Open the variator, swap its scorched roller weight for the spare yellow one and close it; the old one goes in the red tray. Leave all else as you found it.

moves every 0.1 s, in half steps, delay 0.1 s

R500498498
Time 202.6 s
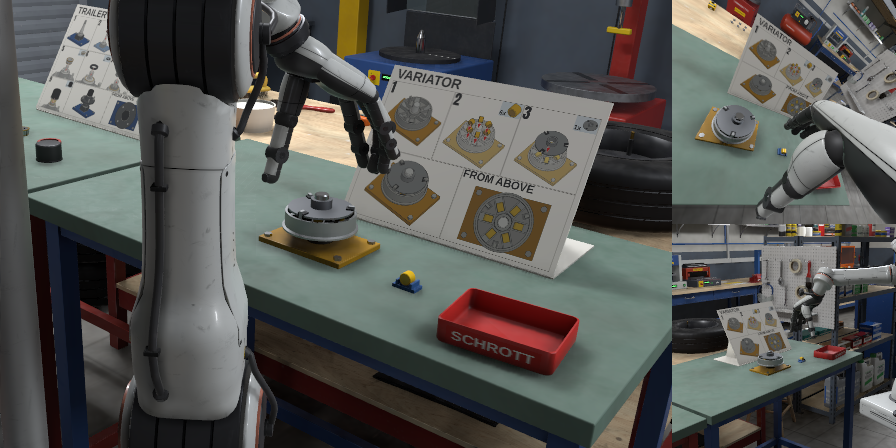C521 R499581526500600499583500555136t521485675i530648677m506649678r482650673l460647646e472519400

hold
Ri501500500m501500500r500485502l500497502
Ri503500500m502500500r501441491l502469509
Ri503500500m503500500r502416458l509424494
Rr503430425l510414454
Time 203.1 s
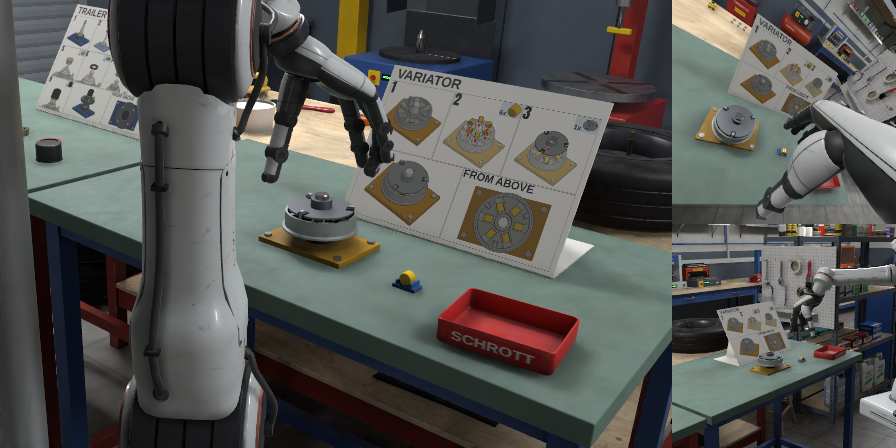C521 R499581526500600499583500555136t521485675i532648677m507649678r483607670l462626654e472519400

Rr502469435l506446436
Rr501494470l501486452
Ri501500500r501500496l500501479
R502500498i501498501r501500496l501502491
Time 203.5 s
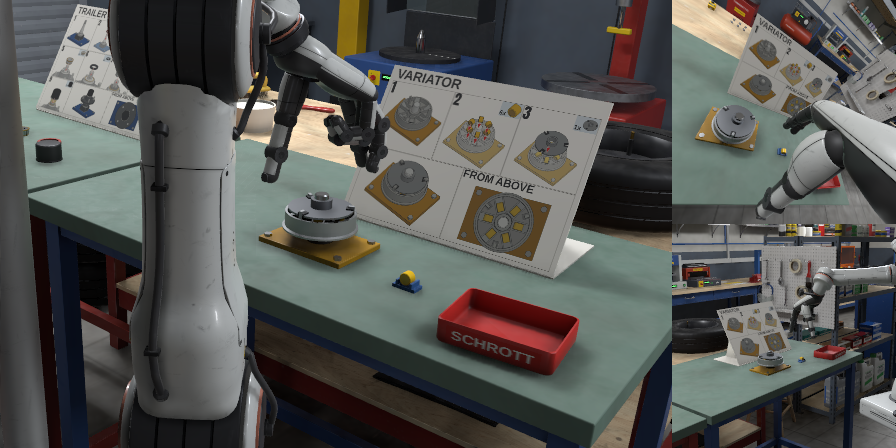C521 R499581526500600499583500555136t521484675i533648677m509649678r485556598l469555591e472519400

R502504508500496500500t500506501i500491501m500494500l501501495
R499508526500492500500t500511502i500486501m500488500
R499516550502486500500t500512501i500488500m500488500
R498524568502482500500t500513500i500490499m500488500
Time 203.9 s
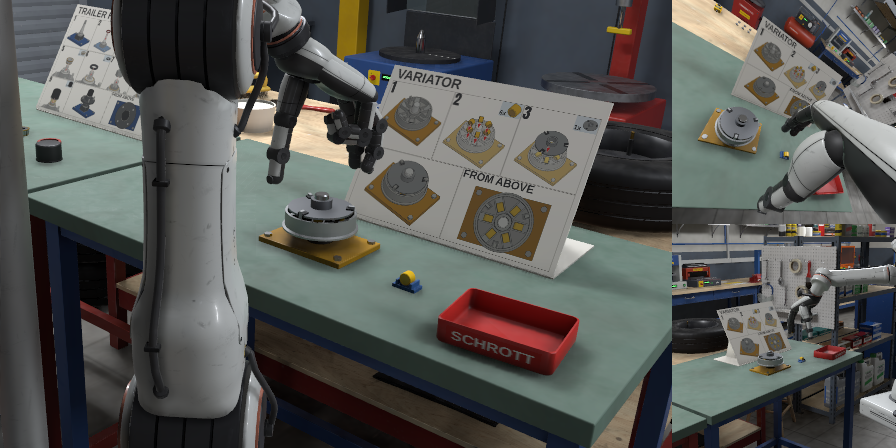C521 R499583530501600499581500559124t521493677i533636678m509640678r486557594l470556585e472519402

R498530582502478500500t500510500i500489500m500488500
R496530586502476502500t500511500i500488500m500488500
R496530586502476502500t500512500i500487500m500488500
R498528580504478500500t500511500i500488500m500488500
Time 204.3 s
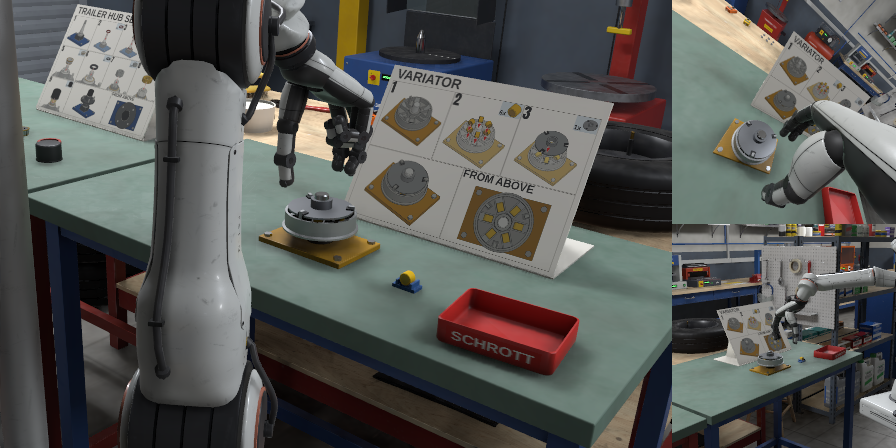C521 R498589548500600498570502572095t521507677i534622678m509625678r486557594l470556585e473519416

R498522566506482500500t500510500i500488500m500488500
R499514548506486500500t500509500i500488500m500488500
R499506526504492500500t500510500i500488500m500488500
R500502508t500510500i500489500m500488500
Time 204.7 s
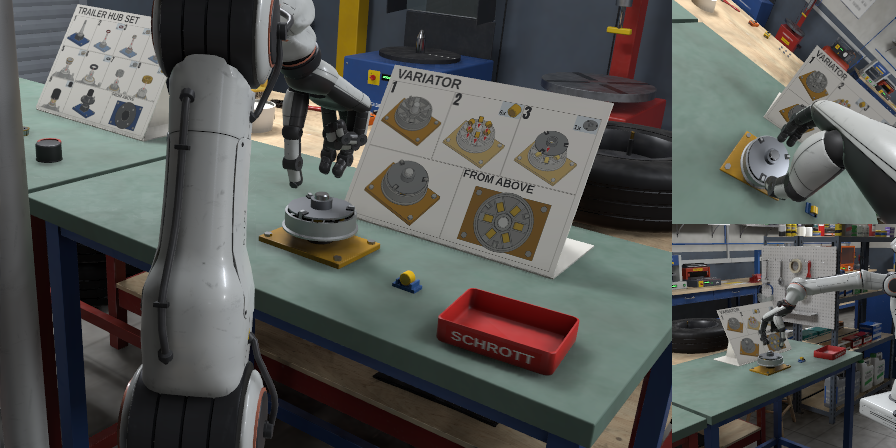C521 R497594561500600499560501580067t522520677i533606678m509610678r486557594l470556585e474522428

R500498500504500500500t500510500i500495500m500490500
Rt500510500i500497500m500495500
Rt500503499i500497499m500498499
Ri500499500m500499500
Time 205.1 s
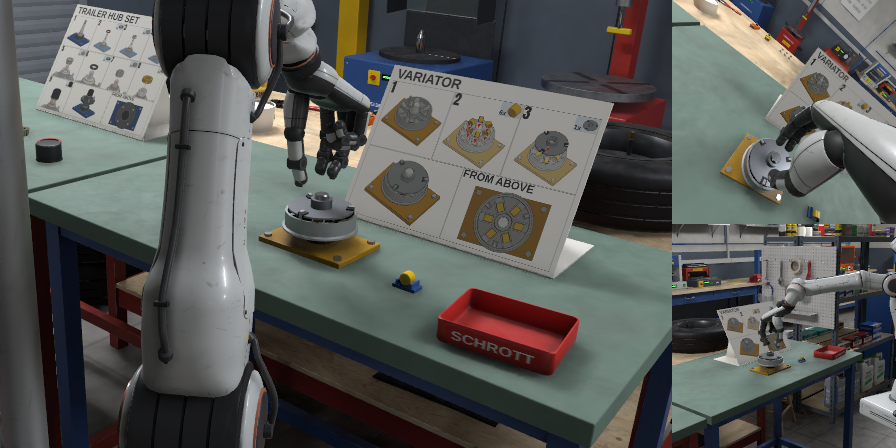C521 R497594562500600500560500580045t522532677i533598678m509599678r486557594l470556585e474522429

Rt500503500
Rt500510499i500497500m500496499r500501498l500500498
Rt500499500i501500500m500499500r500500499l501500500
Rt500500501i500501500
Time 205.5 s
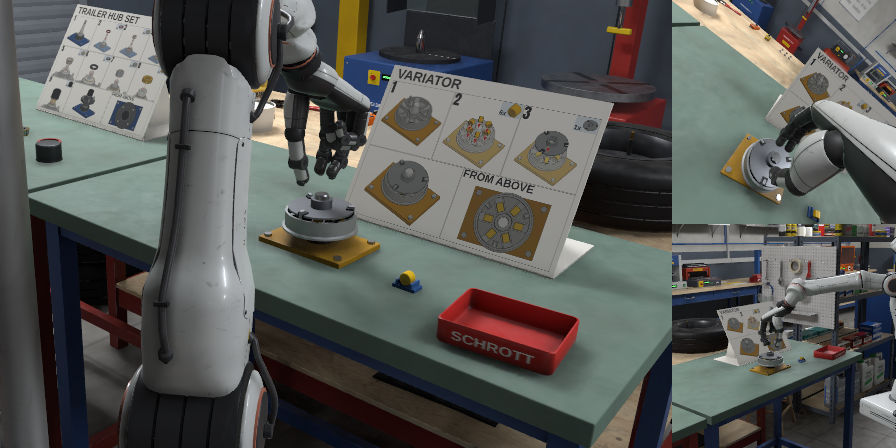C521 R497594562500600500560500580037t522538676i534595678m509596677r486557593l470556584e474522429

Rt500498501l500500501
hold
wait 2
R500496496
hold
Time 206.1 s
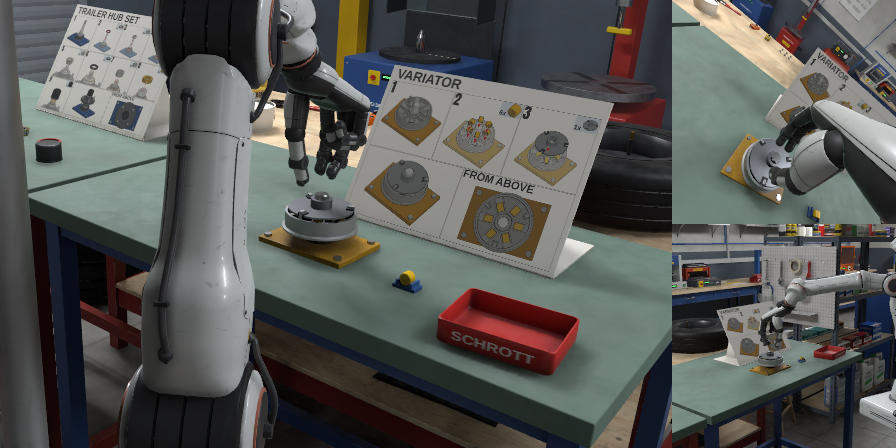C521 R497594562500600500560500580040t522535677i534597678m509597678r486557593l470556584e474522429

hold
hold
R508514500
R514530504
R516536504
